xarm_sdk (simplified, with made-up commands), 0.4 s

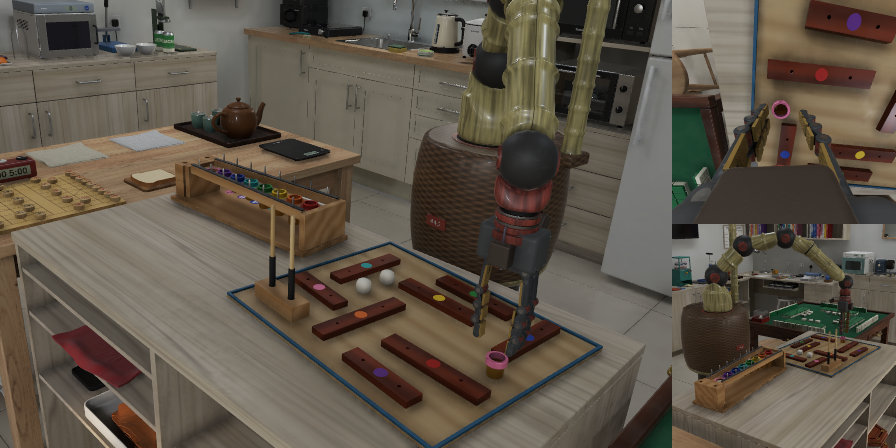R 585 464 84, 0 -1 -100, 16 -99 1, 49. Base. Camera 1350 944 607, -61 -70 -38, -76 64 5
arm.set_servo_cartesian([584.7, 463.8, 84.0, 179.5, 0.1, 9.4])
arm.set_gripper_position(313)
base.move(0.0, 0.0, 0.0)

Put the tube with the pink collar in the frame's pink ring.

arm.set_servo_cartesian([584.8, 465.6, 58.0, 179.6, 0.1, 9.4])
